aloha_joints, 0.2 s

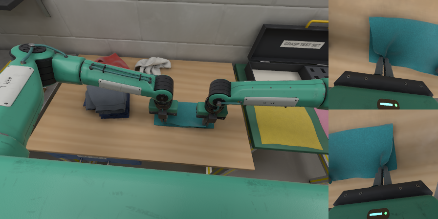R joints 79 40 -106 116 -109 73 -99, 465 -150 830, 0 0 -100, -1 -100 0, 4. L joints 78 24 -105 109 72 -75 88, 466 38 829, 0 -1 -100, -1 -100 1, 5. Torso joints 662. Base. Head 5 57. Camera 125 5 1439, 54 5 -84, 9 -100 0
[1.356, 0.422, -1.825, 1.903, 1.259, -1.313, 1.541, 0.04, 1.371, 0.702, -1.854, 2.028, -1.911, 1.272, -1.736, 0.04, 0.662, 0.000, 0.000, 0.000, 0.086, 0.996]

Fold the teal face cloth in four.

[1.349, 0.424, -1.829, 1.905, 1.251, -1.310, 1.543, 0.23, 1.364, 0.706, -1.854, 2.028, -1.906, 1.264, -1.741, 0.24, 0.662, 0.000, 0.000, 0.000, 0.086, 0.995]
